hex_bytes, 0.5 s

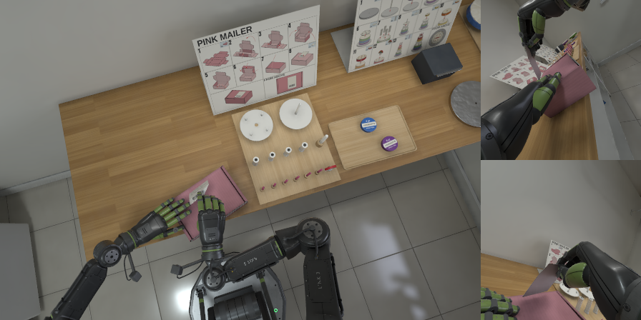R -119 877 80, -22 58 79, 11 -78 61, 0, tips 17 59 115, 22 62 128, 4 45 122, -12 47 119, -28 50 109. L -244 1027 11, 31 93 22, -76 38 -53, 30, tips 55 -104 74, 27 -144 97, 4 -154 102, -17 -145 97, -39 -123 85. Base. Camera 1050, 0 97 22, 100 0 0

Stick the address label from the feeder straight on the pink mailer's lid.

7556C78667E97AA868FFF8008008008008008008008008008008008008008008007FD8057FF800800800B9080080080080180D7F480080080080380C80C800800800800800800
